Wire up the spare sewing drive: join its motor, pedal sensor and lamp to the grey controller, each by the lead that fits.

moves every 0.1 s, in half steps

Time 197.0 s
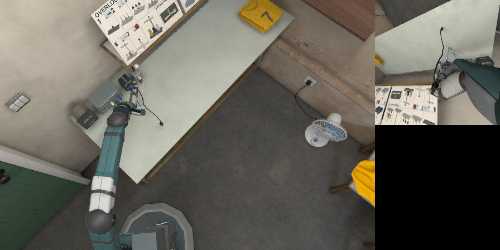C573 R437783384520503598486599499002t514536624i516559625m507545562e418752245

R540498523502506500500t501507498i501492498
R531500514
R519500509500502500500
R510500505
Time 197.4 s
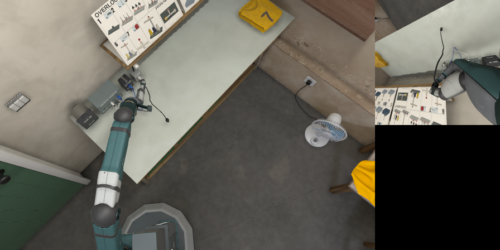C573 R444783387523503597486599500002t515536624i515560626m507545562e421755250

hold
R502500498
hold
hold
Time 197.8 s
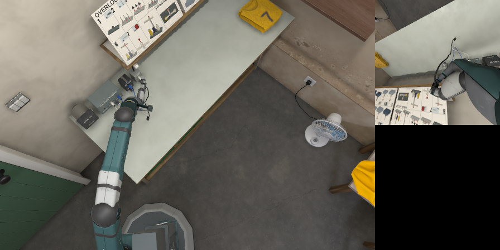C573 R445783388524503597486599500002t515536624i515560626m507545562e421755250

hold
hold
hold
hold
